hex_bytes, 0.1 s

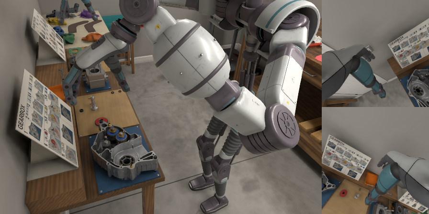R -358 358 1092, 3 100 -6, -94 1 -34, 85, tips 21 -14 152, 21 129 153, 8 54 93. L -157 375 548, 0 100 0, 94 0 35, 119, tips 22 14 152, 30 -130 154, 6 -130 154. Base. Camera 895, 2 61 79, 100 -3 0

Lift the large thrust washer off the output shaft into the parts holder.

8947EE84C82A890813488800800800800800800800800800800800800800800800000800800800800800800800800800800800800
